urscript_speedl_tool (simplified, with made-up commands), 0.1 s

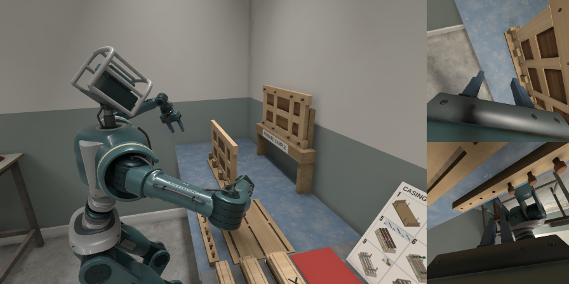R -52 594 836, -74 66 14, -17 1 -98, 11. L -224 398 1378, 31 91 27, 92 -21 -34, 59. Base. Camera 692, -1 33 94, 100 3 0

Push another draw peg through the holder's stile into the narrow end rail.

right: speedl(in_tool([0.006, -0.077, 0.012, 0.11, 0.47, -0.25]), a=5)
right: rq_move(255)
left: speedl(in_tool([0.000, 0.000, 0.000, 0.00, 0.00, 0.00]), a=5)
left: rq_move(119)
set_base([0.000, 0.000, 0.00])
